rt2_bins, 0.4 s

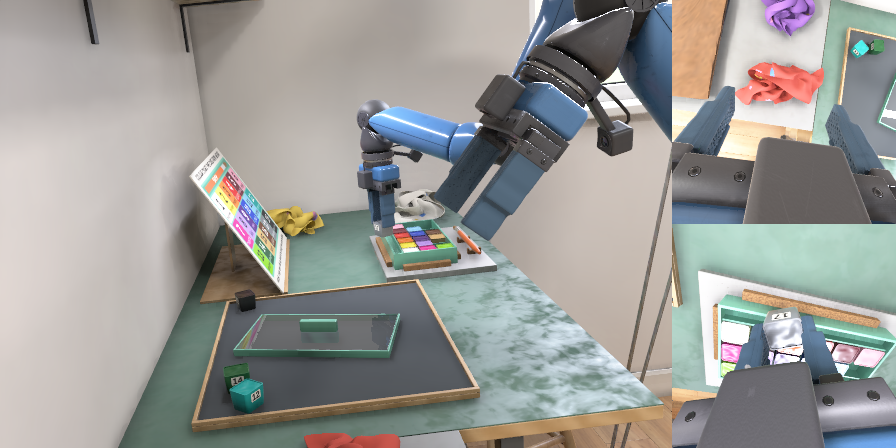R 323 -625 106, 0 1 -100, 20 -98 0, 35. L 495 131 313, 63 -13 -77, -20 -98 0, 94. Camera 750 650 457, -24 -94 -25, -96 27 -10

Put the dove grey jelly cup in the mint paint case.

0 66 94 128 128 128 72 186 128 128 128 128 128 128 0
